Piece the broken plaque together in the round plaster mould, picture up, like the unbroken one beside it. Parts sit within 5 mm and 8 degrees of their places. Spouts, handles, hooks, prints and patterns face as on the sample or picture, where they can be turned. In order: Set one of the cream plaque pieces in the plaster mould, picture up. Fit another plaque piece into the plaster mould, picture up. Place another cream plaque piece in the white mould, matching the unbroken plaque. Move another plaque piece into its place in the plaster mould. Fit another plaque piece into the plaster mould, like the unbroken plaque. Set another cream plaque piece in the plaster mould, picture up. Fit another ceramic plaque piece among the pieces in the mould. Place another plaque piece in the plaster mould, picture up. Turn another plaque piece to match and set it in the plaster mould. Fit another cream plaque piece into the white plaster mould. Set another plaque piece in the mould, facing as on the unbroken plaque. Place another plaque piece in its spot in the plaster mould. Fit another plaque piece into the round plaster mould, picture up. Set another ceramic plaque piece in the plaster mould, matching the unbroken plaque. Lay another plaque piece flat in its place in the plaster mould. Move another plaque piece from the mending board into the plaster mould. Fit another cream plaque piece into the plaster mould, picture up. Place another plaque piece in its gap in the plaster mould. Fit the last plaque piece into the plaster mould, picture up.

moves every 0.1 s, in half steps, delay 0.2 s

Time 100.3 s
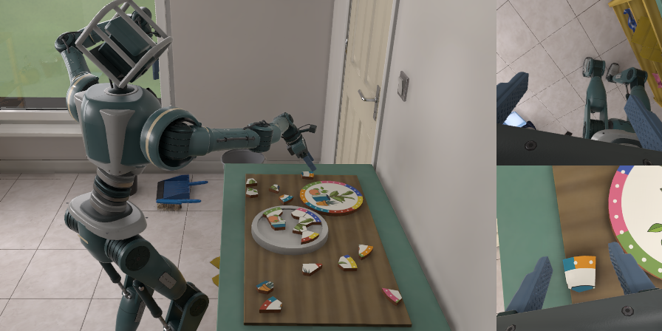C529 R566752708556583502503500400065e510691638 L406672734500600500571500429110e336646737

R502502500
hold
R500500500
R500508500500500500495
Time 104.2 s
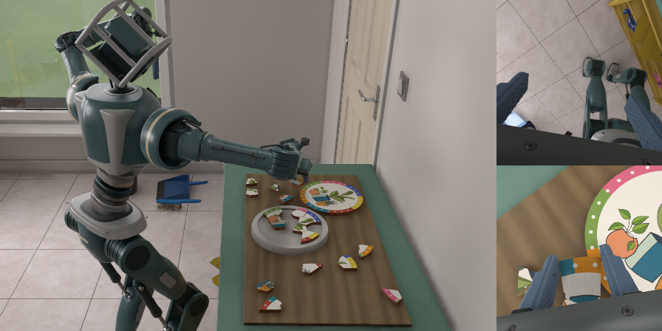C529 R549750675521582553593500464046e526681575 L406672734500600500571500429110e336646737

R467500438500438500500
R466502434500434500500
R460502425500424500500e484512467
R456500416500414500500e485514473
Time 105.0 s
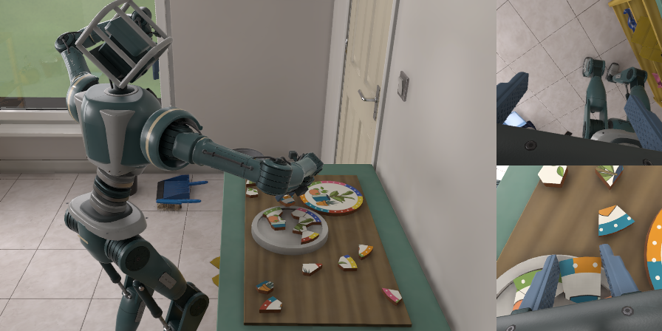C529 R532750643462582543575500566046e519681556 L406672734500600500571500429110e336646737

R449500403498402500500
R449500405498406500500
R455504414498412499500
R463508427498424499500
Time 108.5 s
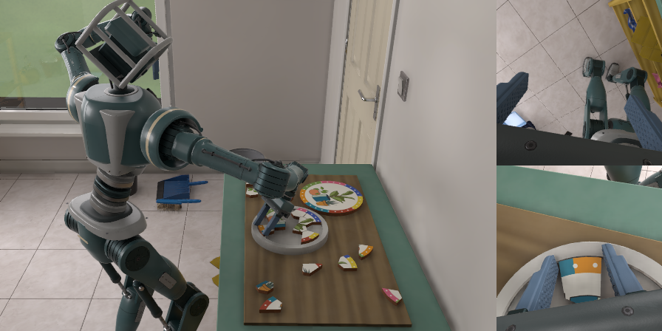C529 R513757605448582475455499589051e518683554 L406672734500600500571500429110e336646737

R501476498500502498532
R511470493501502496500
R535472484504506493500
R569486468507512484500
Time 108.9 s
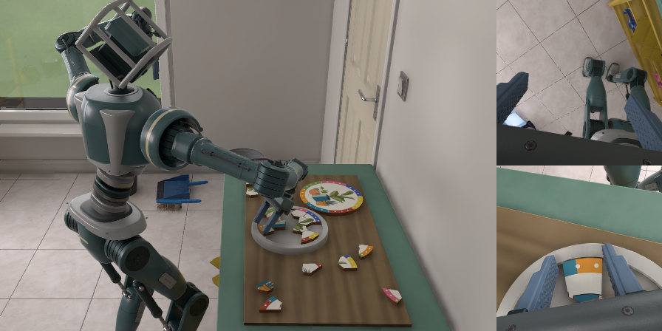C529 R513753604449582475456500590055e517682552 L406672734500600500571500429110e336646737

R596498453509516477500
R613502445510518473500
R620502442510520471500
R625500438509522469500
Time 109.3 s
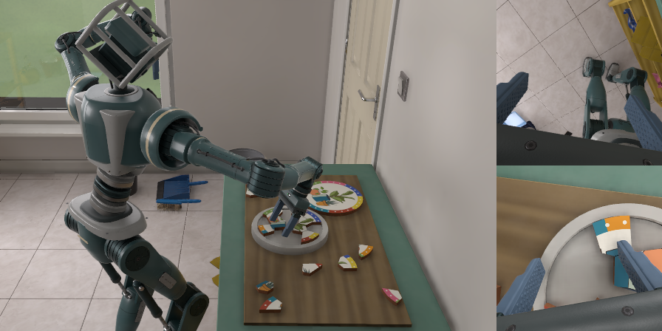C529 R529751596458590485465500594083e514678546 L406672734500600500571500429110e336646737

R623500439507520468500
R624500441506520466500
R622502441505520468500
R611508446503518470500
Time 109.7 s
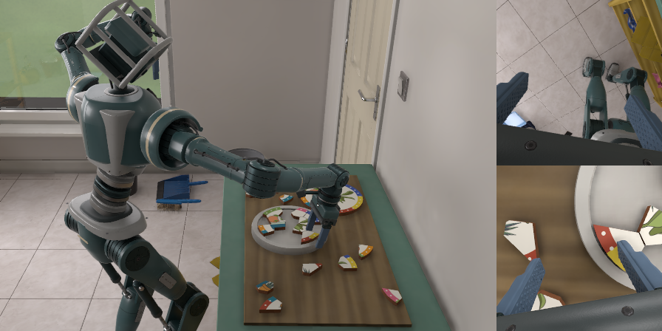C529 R557751583479598496480500598083e511676542 L406672734500600500571500429110e336646737

R585512460501514477500
R550516478501508485500
R525514492500504492500
R508508498
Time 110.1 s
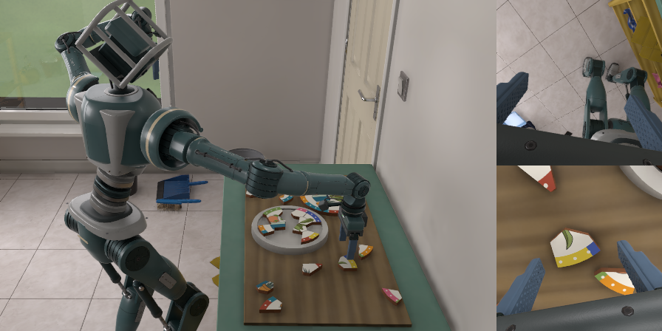C529 R578753573497600500493500600083e512677544 L406672734500600500571500429110e336646737

hold
hold
R500500500
R500508500500500500495
R500522500
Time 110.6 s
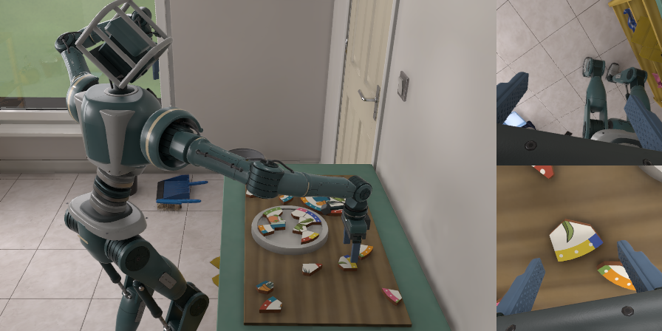C529 R580754572499600500494500600083e513678545 L406672734500600500571500429110e336646737

R500532500500500500494
R498534500
R500528500500500500497
R500520498
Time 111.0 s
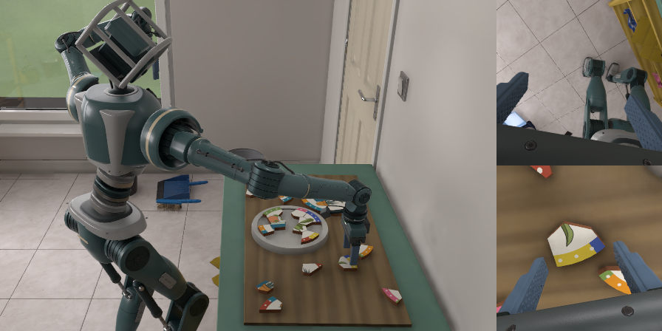C529 R580758572499600500494500600075e514679546 L406672734500600500571500429110e336646737

R500510500
hold
hold
R500500500500500500487
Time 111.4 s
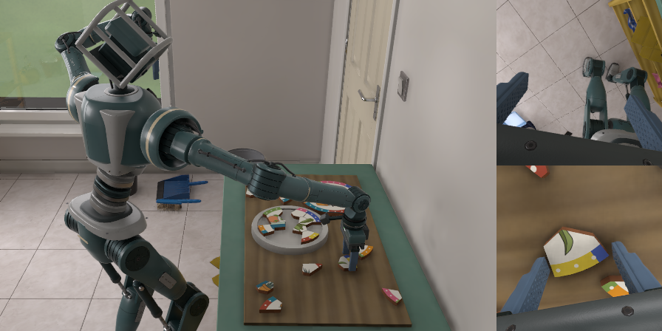C529 R580763572499600500494500600072e514680548 L406672734500600500571500429110e336646737

hold
hold
hold
R500500500500500500493
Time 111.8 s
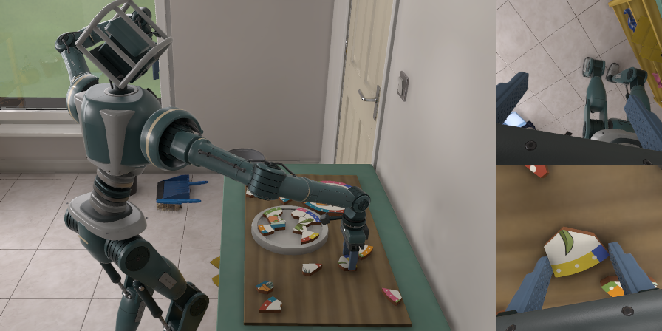C529 R580763572499600500494500600064e514680548 L406672734500600500571500429110e336646737

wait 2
R500488500
R498474500
R497454505500504500500
R492442518500508500500
R476458547500518500500
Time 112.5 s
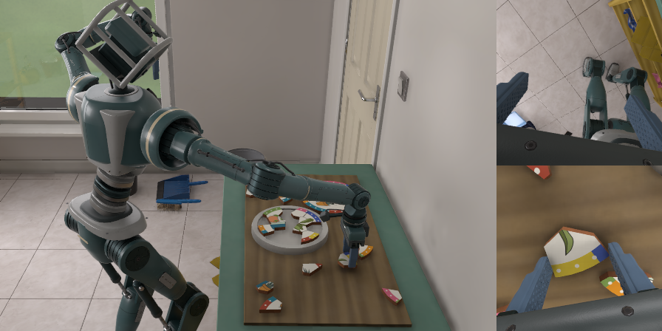C529 R579759572499600500494500600064e514679547 L406672734500600500571500429110e336646737

R459480579502530500500
R446494603502538500500
R438498615500542500500
R440502612500542500500e520504524
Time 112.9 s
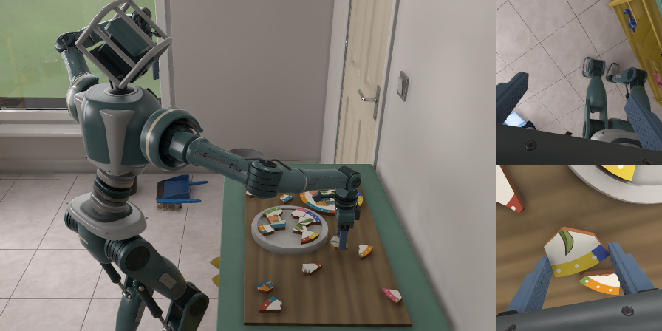C529 R573751585500600500511500599064e512677544 L406672734500600500571500429110e336646737

R448506596502538500500
R467508563502526500500
R481512533500514502500
R493508514
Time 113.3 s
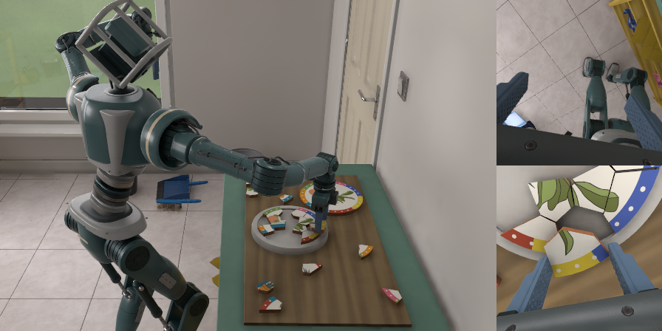C529 R560752607500600500539500592064e516678549 L406672734500600500571500429110e336646737

hold
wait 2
R502504500
R504508499
R502510500
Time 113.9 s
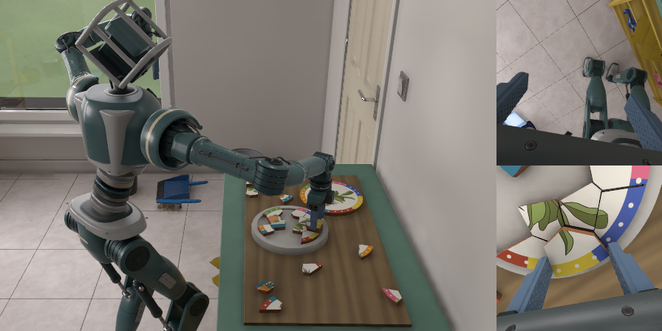C529 R559753610499600500543500590064e517679551 L406672734500600500571500429110e336646737

R500510500
R500510500
R502510500
hold
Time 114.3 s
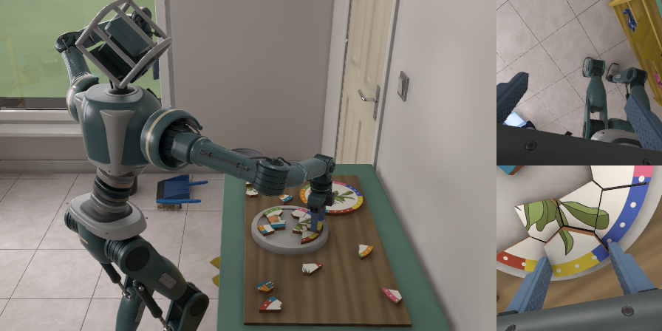C529 R559755610499600500543500590064e517680552 L406672734500600500571500429110e336646737

R500502500
hold
hold
R500500500500500500510
R500500500500500500505
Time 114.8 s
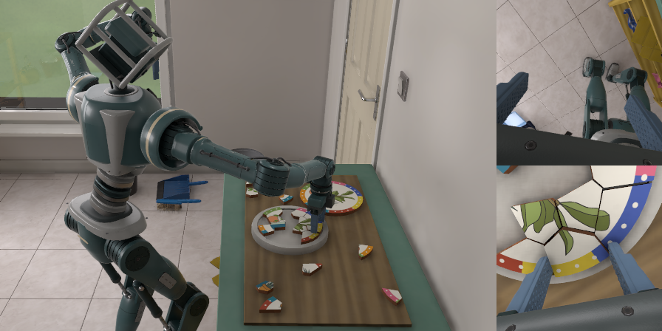C529 R560757610499600500543500590064e517680552 L406672734500600500571500429110e336646737

hold
hold
R500494500
R500486500
R503480497500500500514
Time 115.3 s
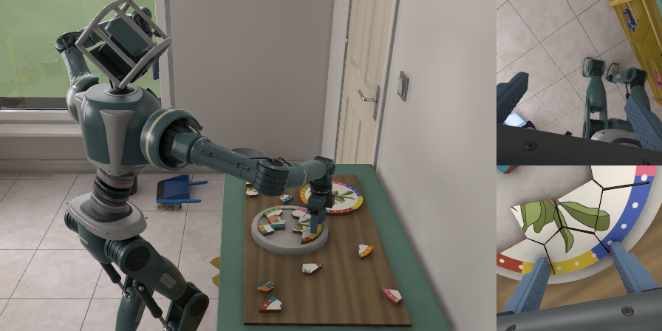C529 R560757610499600500543500590069e517680552 L406672734500600500571500429110e336646737

R510478491
R530484477500496500500
R556494456500490500500
R578500439500488500500
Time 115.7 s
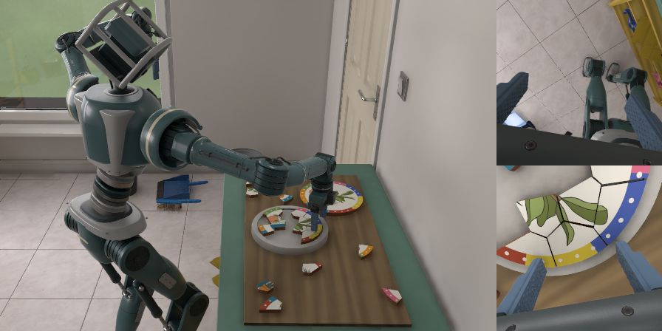C529 R561753609500600500543500590083e517679551 L406672734500600500571500429110e336646737

R592502427500486500500
R590502428500486500500
R583502434498486499500
R564506450498490499500
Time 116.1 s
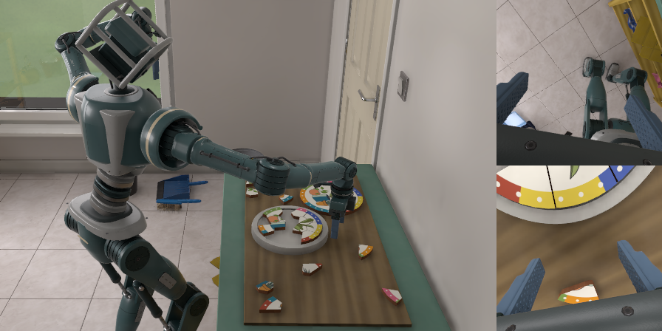C529 R577752597499600501535500594083e518680553 L406672734500600500571500429110e336646737

R538510471500494498500
R519508485
hold
hold
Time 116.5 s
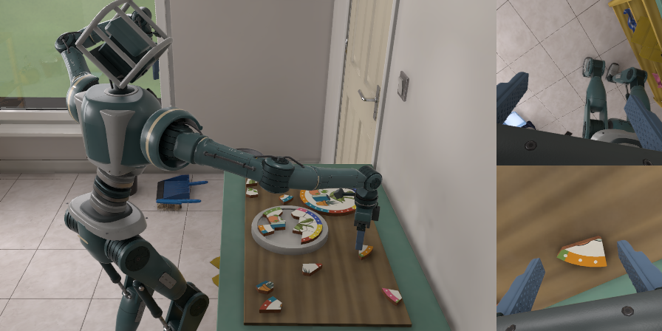C529 R590754586499600501527500596083e521683561 L406672734500600500571500429110e336646737

hold
hold
R500516500500500500495
R502532501500498500492
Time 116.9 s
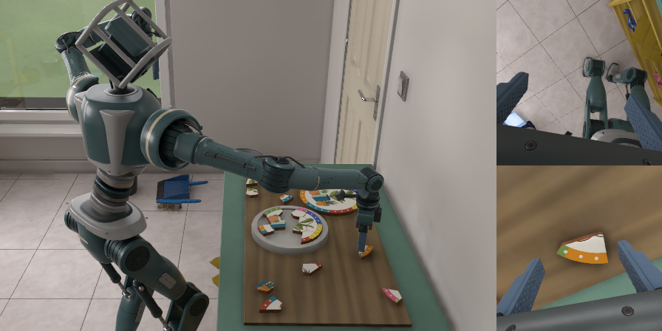C529 R591754585500600500527500596083e522683561 L406672734500600500571500429110e336646737

R502538501
R500534500500500500489
R500522498
R500512500
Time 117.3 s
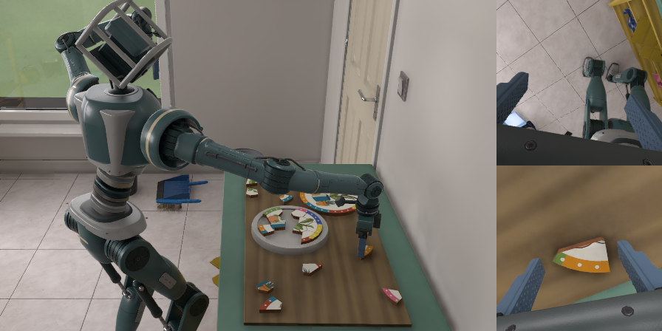C529 R592761585500600500526500596083e522685564 L406672734500600500571500429110e336646737

R500506500
hold
hold
R500500500500500500487
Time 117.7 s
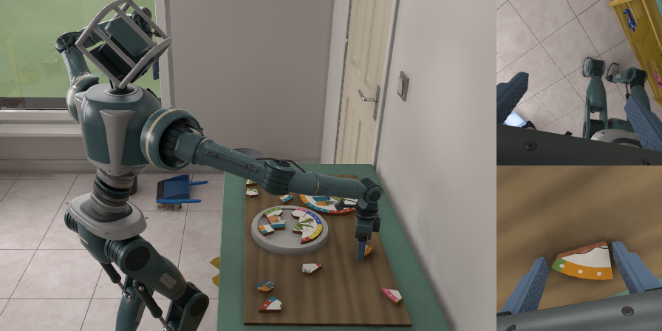C529 R592763585500600500526500596072e522687565 L406672734500600500571500429110e336646737

hold
hold
hold
hold
R500500500500500500493
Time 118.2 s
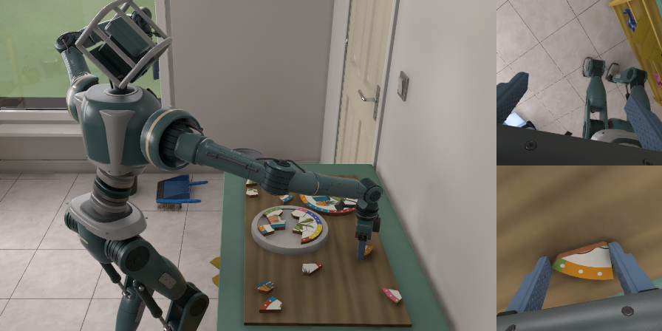C529 R592763585500600500526500596065e522687565 L406672734500600500571500429110e336646737

hold
R500500500500500500504
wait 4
R500488500
R498474500
R495452503500504500500
R489440507500514500500
R469456515500534500500
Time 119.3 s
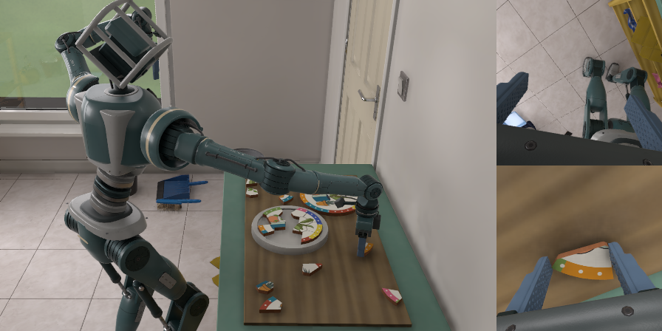C529 R591759585500600500527500596065e522686563 L406672734500600500571500429110e336646737

R447480527500556500500
R428494535500574500500
R419498539502584501500
R415500542502588501500
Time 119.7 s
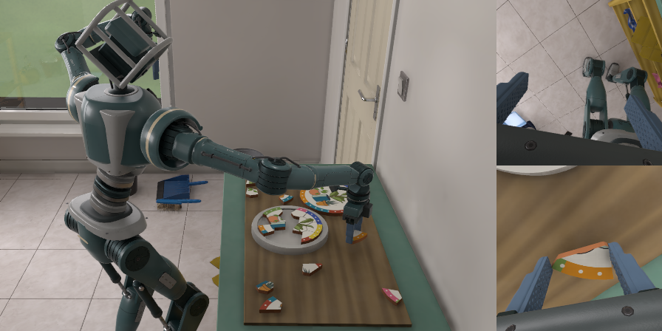C529 R583751590501600500556500583065e519681555 L406672734500600500571500429110e336646737

R414500545502590500500
R414500545502590500500
R413500543502590501500
R413500543500590502500
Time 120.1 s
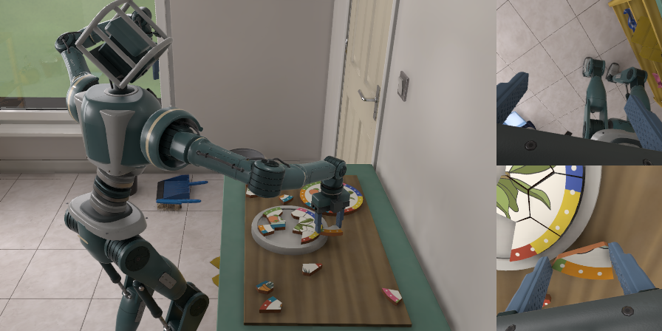C529 R564751599501600500595500531065e514678547 L406672734500600500571500429110e336646737

R415500542500590502500
R415500542502590500500
R415500542502590500500
R415500542500590502500
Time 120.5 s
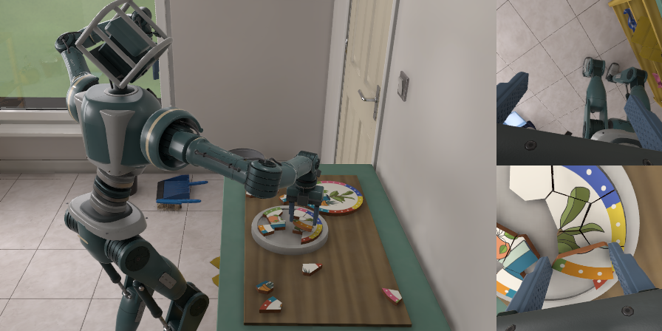C529 R545751608500600500593500464065e512676544 L406672734500600500571500429110e336646737

R417500542500588502500
R423502538500582500500e517504519
R434506534500570502500
R456508524502548501500
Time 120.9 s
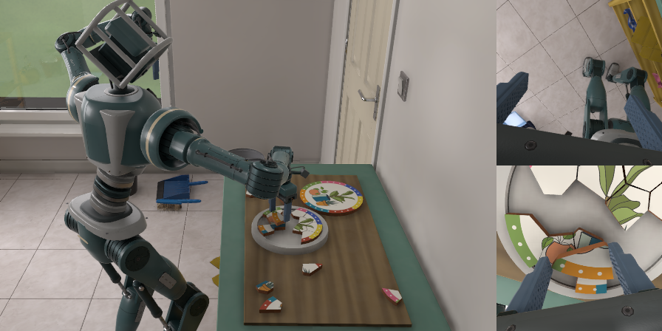C529 R526751617500600500552500414065e513678545 L406672734500600500571500429110e336646737

R476512512500526500500
R493508504500510500500
R498502500
hold
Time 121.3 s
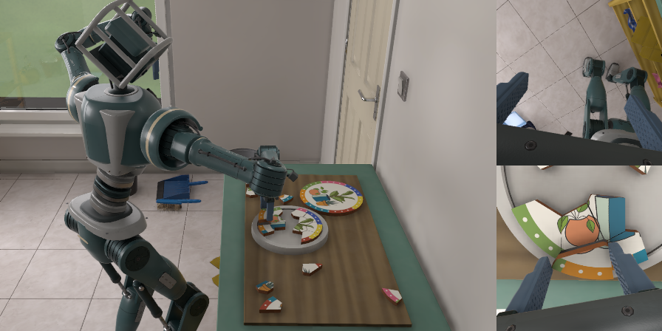C529 R518753621500600500523500403065e515679548 L406672734500600500571500429110e336646737

hold
R500500498
hold
R500502498
R500506498
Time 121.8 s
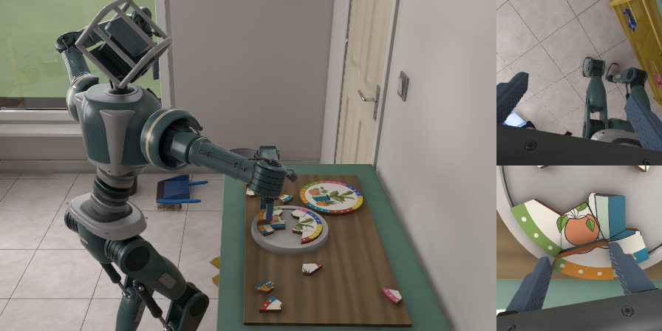C529 R518753621500600500523500403065e515679548 L406672734500600500571500429110e336646737

R500508498500502500500
R500508498
R500508500
R500508500
